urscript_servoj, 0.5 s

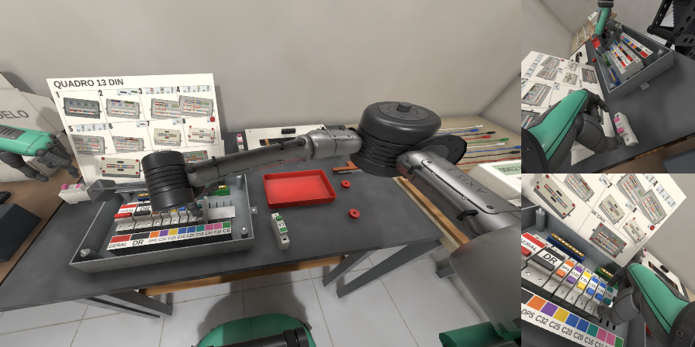R joints 94 12 -93 112 49 -95 101, 410 92 63, -1 1 -100, 100 -1 -1, 23, tips 15 21 124, 15 73 125, 7 45 63, -10 43 56, -22 42 51. L joints 91 64 -78 58 122 -95 -91, 515 435 102, 0 0 -100, -6 100 0, 34, tips 15 -13 124, 15 -81 125, 6 -43 74, -10 -41 66, -21 -39 59. Torso joints 235. Base. Head -9 38. Camera 143 -13 427, 69 -12 -72, -15 -99 2
servoj([1.6449, 0.2029, -1.6221, 1.9629, 0.8625, -1.6572, 1.7580]) # right
rq_move(193) # right
set_thumb([0.015, 0.021, 0.124]) # right
set_index([0.015, 0.073, 0.125]) # right
set_middle([0.007, 0.045, 0.063]) # right
set_ring([-0.010, 0.043, 0.056]) # right
set_little([-0.022, 0.042, 0.051]) # right
servoj([1.5901, 1.1179, -1.3640, 1.0036, 2.1232, -1.6538, -1.5836]) # left
rq_move(164) # left
set_thumb([0.015, -0.013, 0.124]) # left
set_index([0.015, -0.081, 0.125]) # left
set_middle([0.006, -0.043, 0.074]) # left
set_ring([-0.010, -0.041, 0.066]) # left
set_little([-0.021, -0.039, 0.059]) # left
set_torso([0.235])
set_base([0.000, 0.000, 0.0000])
set_head([-0.1553, 0.6649])

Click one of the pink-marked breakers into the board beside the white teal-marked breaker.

servoj([1.6158, 0.1987, -1.6525, 1.9435, 0.8287, -1.6320, 1.7618]) # right
rq_move(233) # right
set_thumb([0.017, 0.043, 0.118]) # right
set_index([0.018, 0.052, 0.120]) # right
set_ring([-0.010, 0.042, 0.056]) # right
set_little([-0.021, 0.041, 0.052]) # right
servoj([1.5425, 1.0972, -1.3654, 0.9680, 2.1222, -1.6283, -1.6212]) # left
set_middle([0.006, -0.044, 0.074]) # left
set_little([-0.021, -0.039, 0.060]) # left
set_base([0.000, 0.000, -0.0001])
set_head([-0.1539, 0.6639])
